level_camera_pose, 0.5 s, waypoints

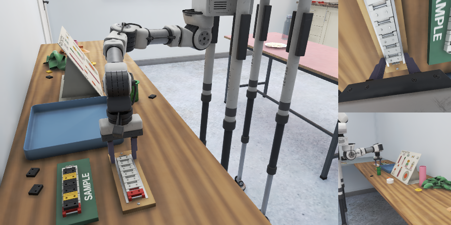R -131 472 664, 0 100 0, -94 0 -33, 51. Base. Camera 501, 0 44 90, 100 0 0
R467618416500600500406500467051 B500500500

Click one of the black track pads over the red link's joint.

R466607425500600500406500467051 B500499500
